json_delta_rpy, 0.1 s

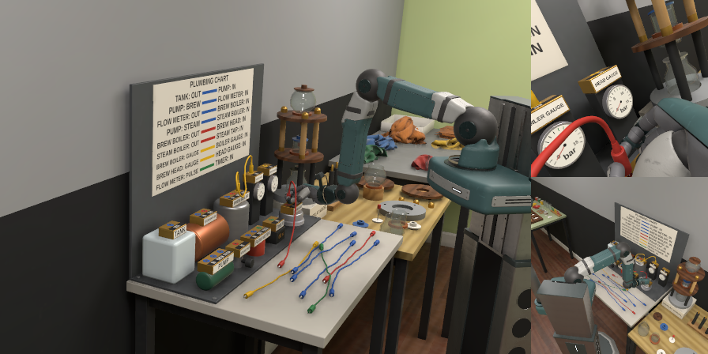R 449 -465 108, 88 -22 -43, -23 -97 2, 1, tips 18 35 105, 18 57 109, 7 46 62. Base. Camera 1060 1523 777, -25 -93 -27, -97 24 6

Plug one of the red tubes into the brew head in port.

{"arm": {"position": {"x": 0.4, "y": -0.1, "z": -1.0}, "rotation": {"roll": 0.1, "pitch": 1.1, "yaw": 0.3}, "grip": 0.00}}
